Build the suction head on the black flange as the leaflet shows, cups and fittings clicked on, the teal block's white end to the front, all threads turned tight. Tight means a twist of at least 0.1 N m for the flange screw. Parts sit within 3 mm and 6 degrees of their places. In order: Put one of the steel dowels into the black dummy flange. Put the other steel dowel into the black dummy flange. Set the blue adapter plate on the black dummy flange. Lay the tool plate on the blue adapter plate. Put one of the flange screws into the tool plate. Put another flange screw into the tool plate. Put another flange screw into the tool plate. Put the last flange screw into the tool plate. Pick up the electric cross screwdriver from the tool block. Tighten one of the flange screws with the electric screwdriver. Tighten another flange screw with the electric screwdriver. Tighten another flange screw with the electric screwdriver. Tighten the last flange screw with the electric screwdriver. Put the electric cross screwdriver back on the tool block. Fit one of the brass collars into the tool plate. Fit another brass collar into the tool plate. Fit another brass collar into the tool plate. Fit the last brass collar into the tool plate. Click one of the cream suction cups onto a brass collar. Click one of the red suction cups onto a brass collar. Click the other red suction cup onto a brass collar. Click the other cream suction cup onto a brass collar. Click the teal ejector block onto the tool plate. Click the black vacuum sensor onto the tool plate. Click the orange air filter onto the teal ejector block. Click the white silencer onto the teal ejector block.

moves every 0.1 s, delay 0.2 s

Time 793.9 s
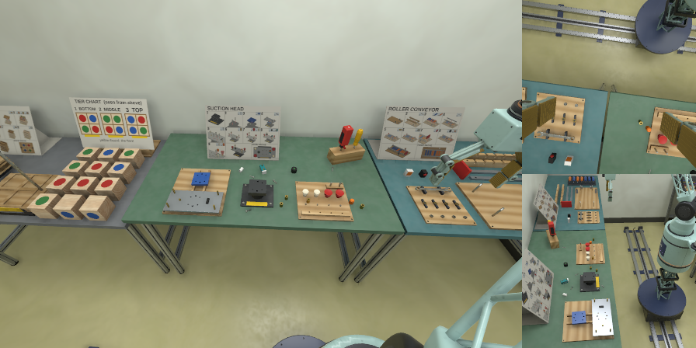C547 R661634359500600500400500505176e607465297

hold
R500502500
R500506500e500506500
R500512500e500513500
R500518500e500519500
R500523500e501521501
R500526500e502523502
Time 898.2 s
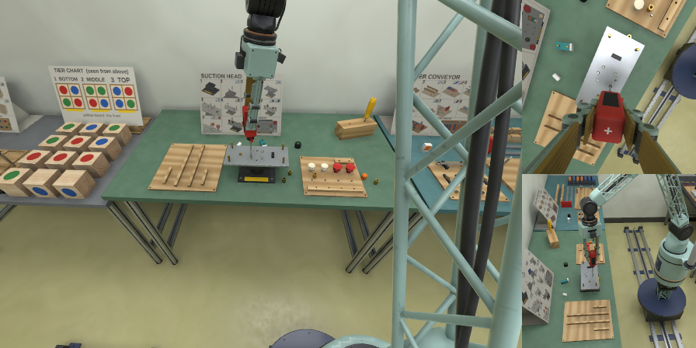C547 R490607409485599496526500403041e531465314

hold
hold
hold
hold
hold
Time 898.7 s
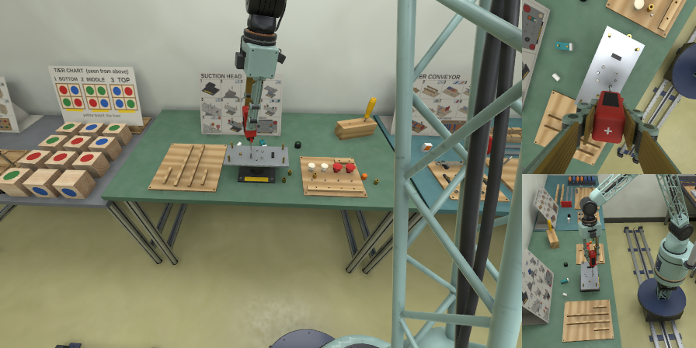C547 R490608409485599496526500403041e531466314

R500505500
hold
hold
hold
R500505500
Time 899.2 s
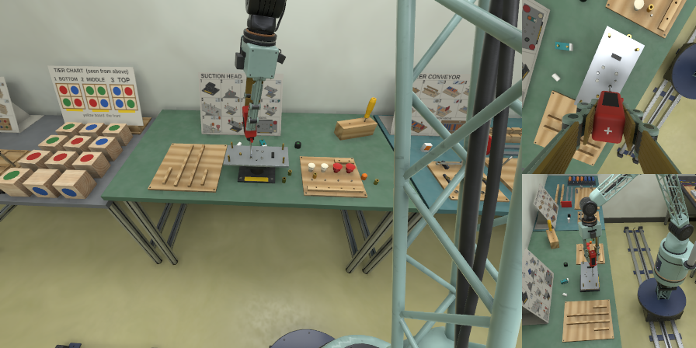C547 R490608409485599496526500403041e531466314

hold
hold
hold
hold
R500505500
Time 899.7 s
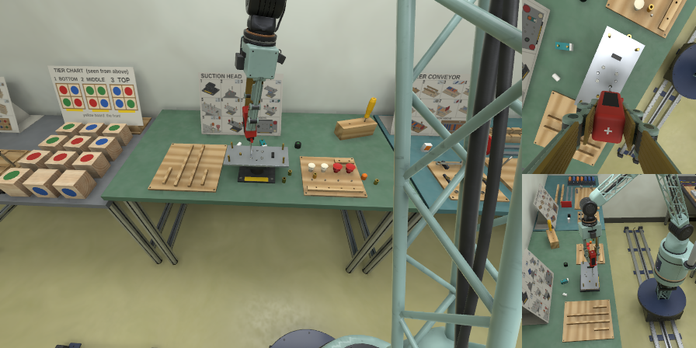C547 R490608409486599496526500403041e531466314

hold
hold
hold
R500505500
hold
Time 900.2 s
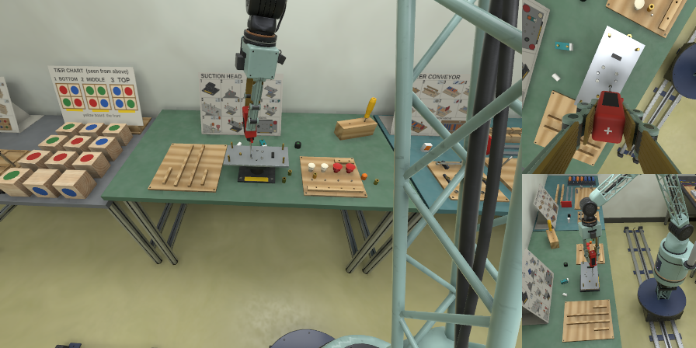C547 R490608409485599496526500403041e531466314

hold
R500505500
hold
hold
hold
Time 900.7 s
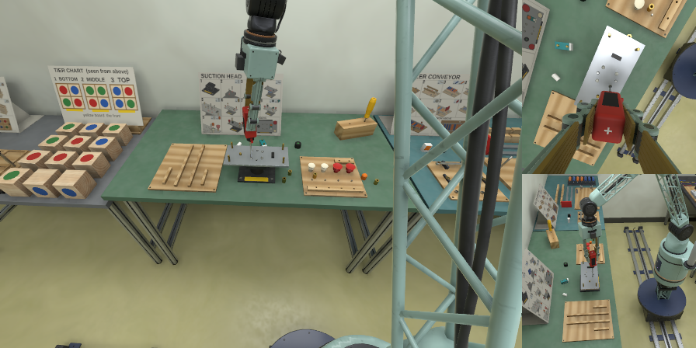C547 R490608409485599496526500403041e531466314

hold
R500505500
hold
R500505500
hold
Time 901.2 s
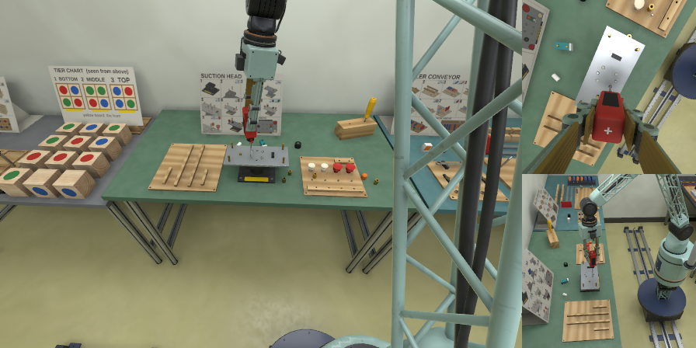C547 R490608409485599496526500403041e531466314

hold
R500505500
hold
R500505499
hold
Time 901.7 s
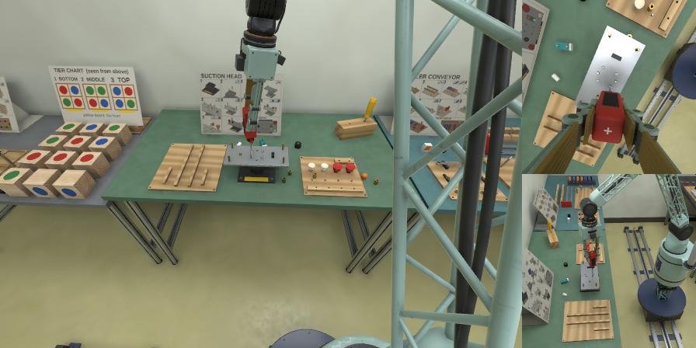C547 R490609409485599496526500403041e531466314

hold
R500505500
hold
hold
hold
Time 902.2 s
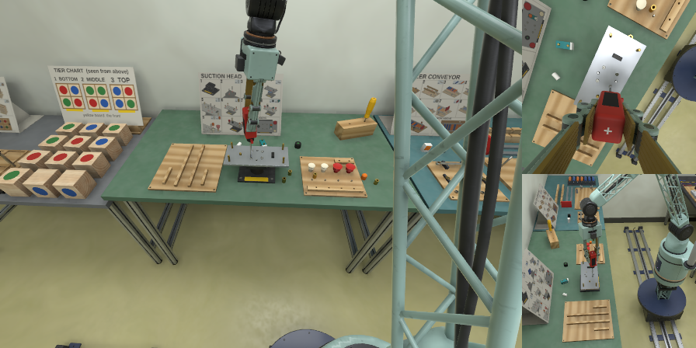C547 R490609409485599496528501404041e531466314

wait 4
R500504500
hold
R500505500
hold
hold
R500500500
R500495500
R500491500
R501487500
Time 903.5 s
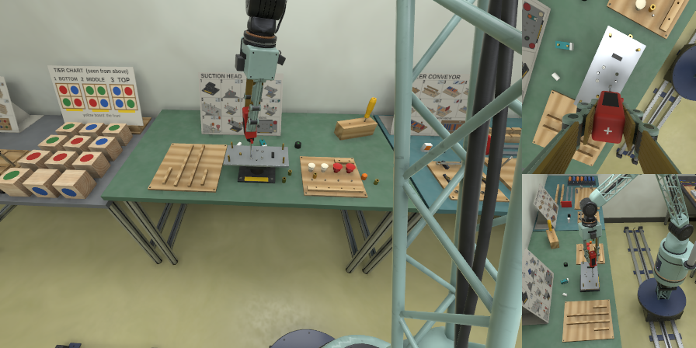C547 R490609409485599496527500404041e531466314

R504483500
R509480499
R521479499
R529494498
R524506499
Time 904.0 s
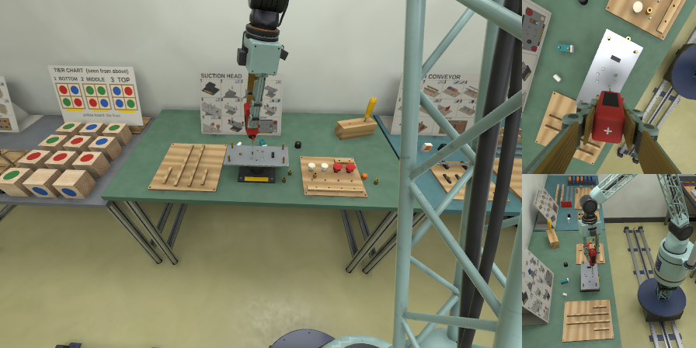C547 R496603409486599497526501403041e533464311

R514507499
R504506500
hold
hold
hold
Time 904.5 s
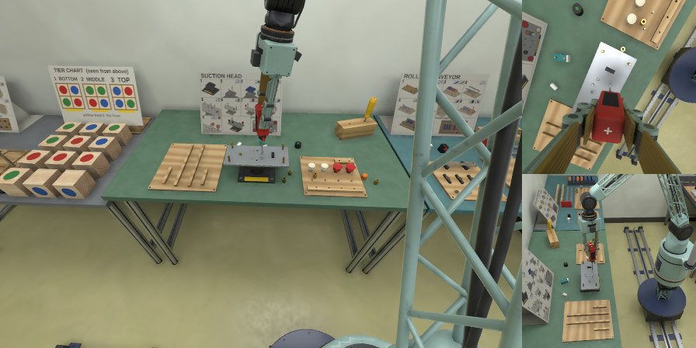C547 R501606408486599496526500403041e536464312

hold
R501501500
R501503499501500500500
R500505500
R500505500
R500505501
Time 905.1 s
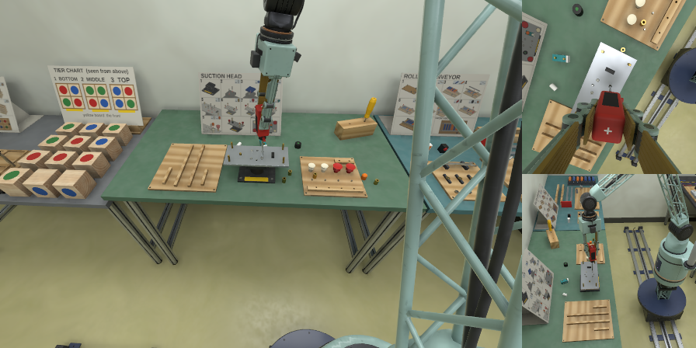C547 R501607408486599497526501403041e536464312

R500506500
hold
R500505500
R500504500
hold
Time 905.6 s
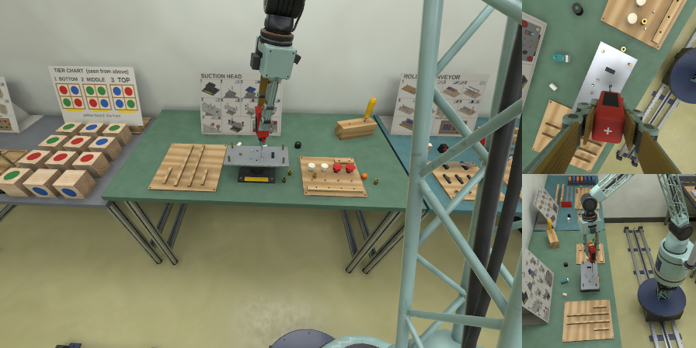C547 R501607408485599497526501403041e536464312

R500504500
hold
R500505500
hold
R500504500
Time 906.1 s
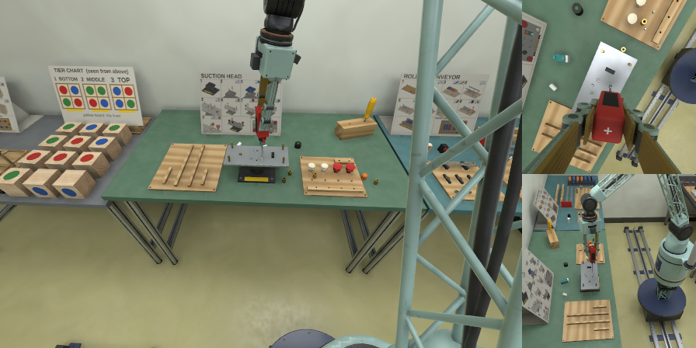C547 R501608408485599497526501403041e536464312

hold
hold
R500504500
hold
hold
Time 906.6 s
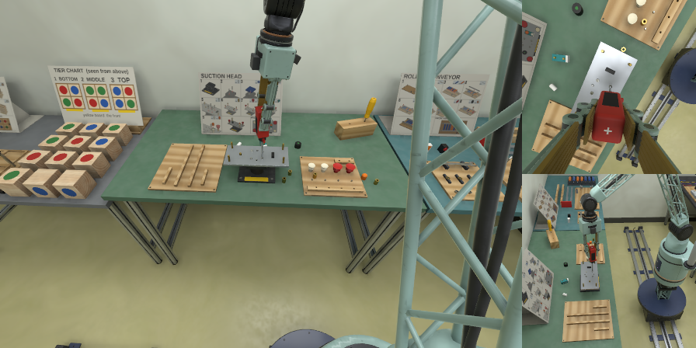C547 R501608408486599497526501403041e536464312

R500505500
hold
hold
hold
hold
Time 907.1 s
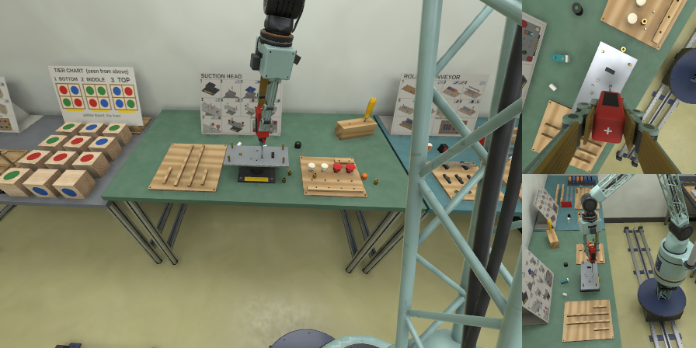C547 R501608408485599497526501403041e536464312

hold
hold
hold
hold
R500505500
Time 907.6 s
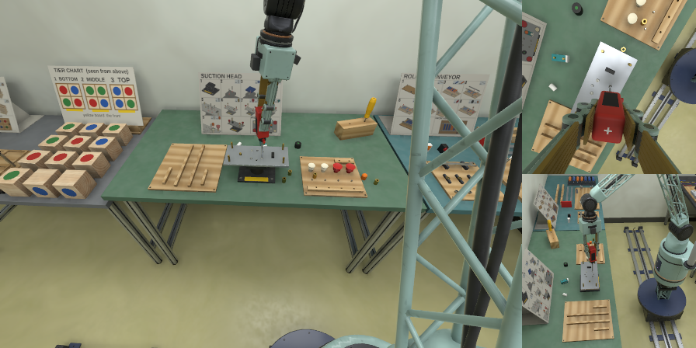C547 R501608408485599497526501403041e536464312

hold
hold
hold
hold
hold
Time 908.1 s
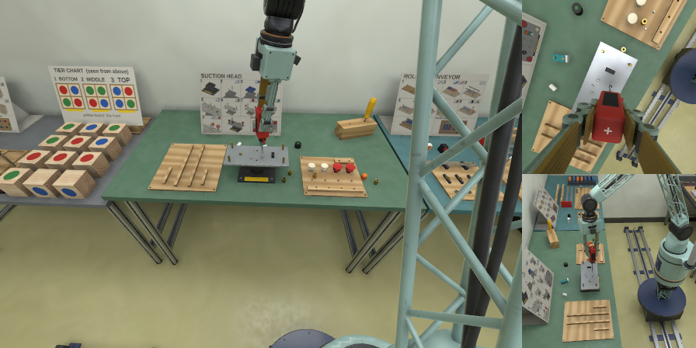C547 R501608408486599497526501403041e536464313

hold
hold
R500504500
R500505500
hold
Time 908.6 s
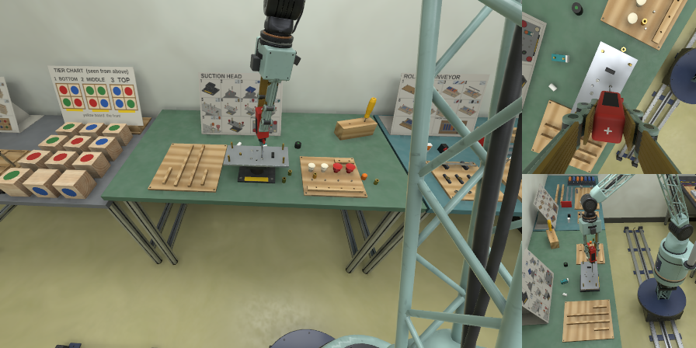C547 R501608408485599497526501403041e536464313

hold
R500504500
hold
hold
R500504500
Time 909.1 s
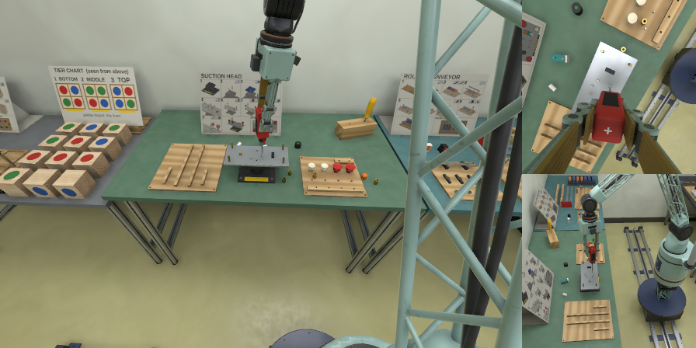C547 R501609408486599497526501403041e536464313

hold
R500505500
hold
hold
hold
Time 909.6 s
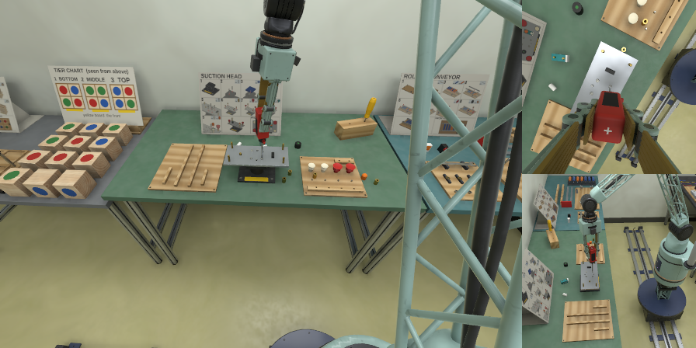C547 R501609408485599497527501404041e536464313

hold
hold
R500504500
hold
hold
R500505500
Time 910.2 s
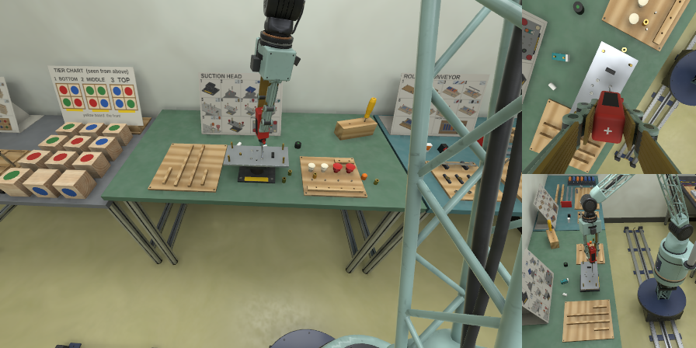C547 R501609408485599497527501404041e536464313

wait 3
R500499500
R500494500
R500490500
R500487501
R497483504
R492479510
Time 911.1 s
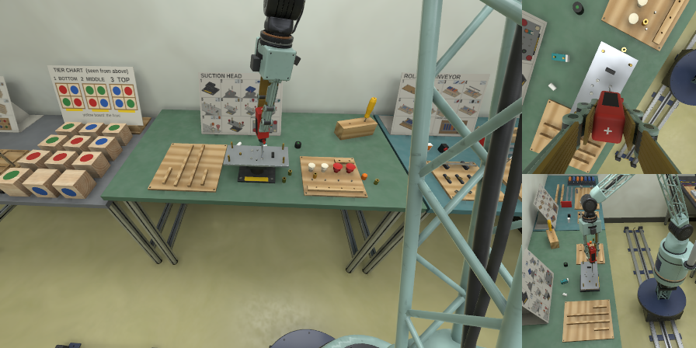C547 R501609408486599497527501404041e536464312

R481479521
R475490528
R478507525
R487509514
R495504505
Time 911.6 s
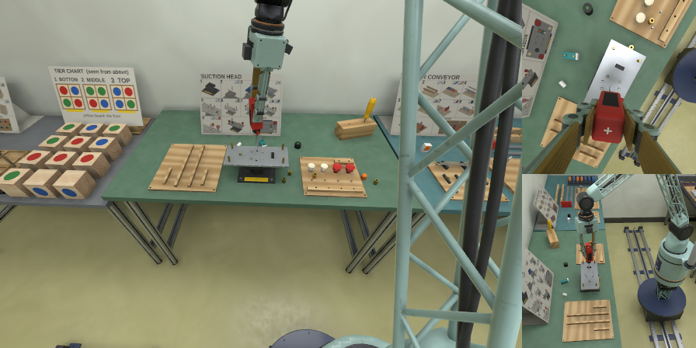C547 R493604417487599496526500403041e531469319

R498501501
hold
hold
R500500500
R500502500
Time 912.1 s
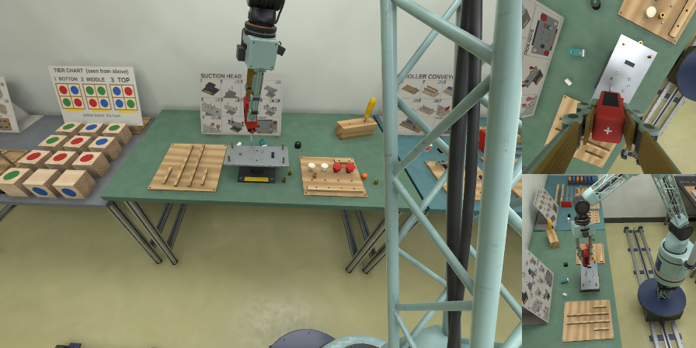C547 R491605420486599497526501403041e530469320

R500504500
R500505500
R500505500
R500505500
hold
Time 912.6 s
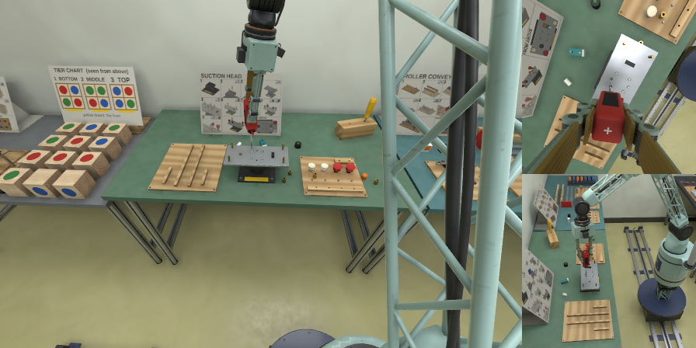C547 R491607420486599497526501403041e530470321

hold
hold
hold
hold
hold
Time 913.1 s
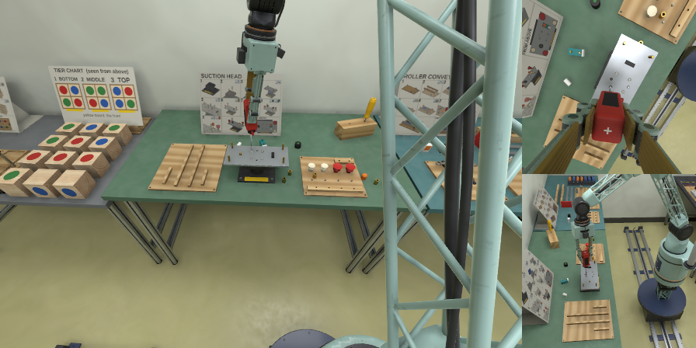C547 R491607420486599497526501403041e530470321

hold
hold
hold
R500505500
hold
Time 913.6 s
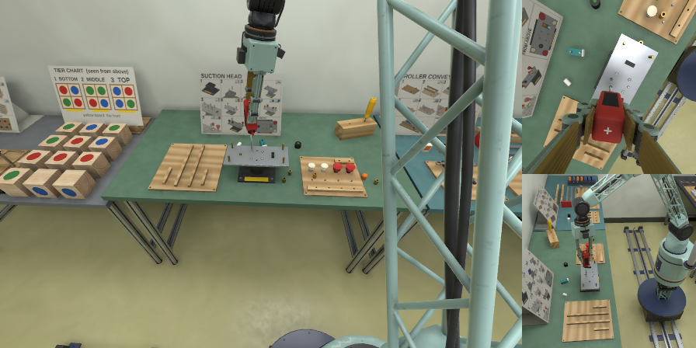C547 R491608420486599497526501403041e530470321

hold
hold
hold
hold
hold
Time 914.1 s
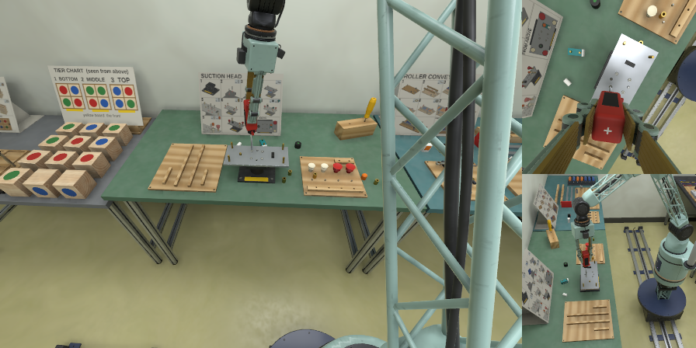C547 R491608420486599497526501403041e530470321

hold
hold
hold
hold
R500505499
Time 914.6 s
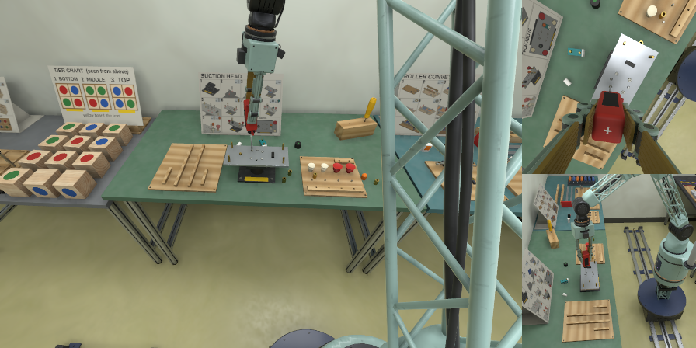C547 R491608420486599497526501403041e530470321

hold
hold
hold
hold
hold
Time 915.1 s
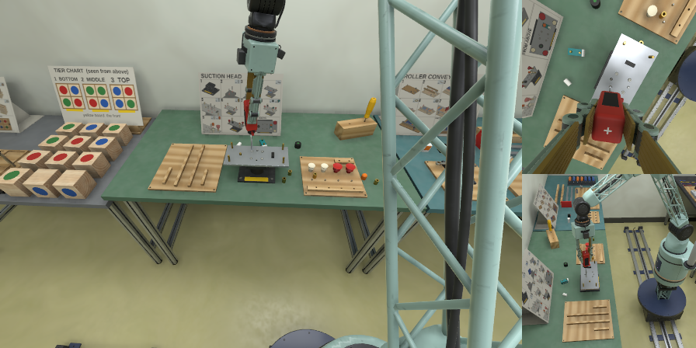C547 R491608420486599497526501403041e530470321

R499504500
R499505500
hold
hold
hold
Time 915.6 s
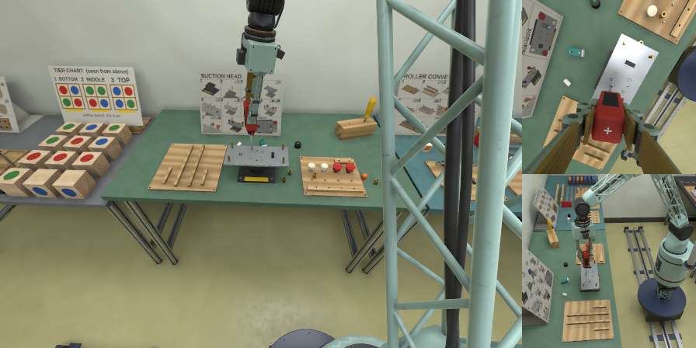C547 R490608420486599497526501403041e530470321

R500505500
hold
hold
R500505500
hold
